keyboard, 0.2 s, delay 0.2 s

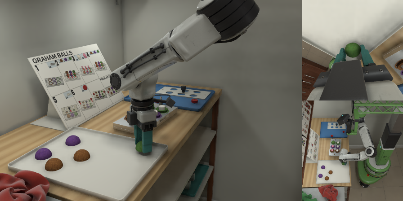R -28 419 806, 0 100 0, -43 0 90, 48. Base. Camera 448, 0 32 95, 100 1 0

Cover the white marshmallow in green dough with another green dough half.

> d10 r14 w43 e2 x5
